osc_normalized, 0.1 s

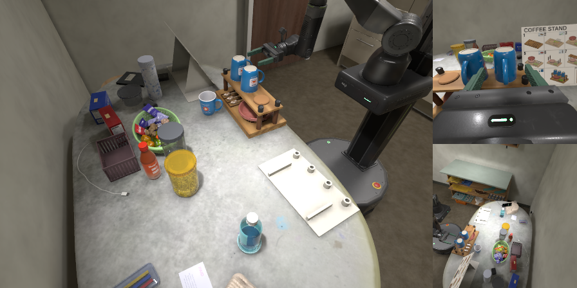R 477 -347 200, 100 -1 -7, -1 -100 4, 88. Base. Camera 1053 553 748, -25 -64 -73, -91 41 -5

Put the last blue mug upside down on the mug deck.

[0.069, 0.005, 0.111, -0.077, 0.120, -0.033, -0.60, 0.000, 0.000, 0.000]
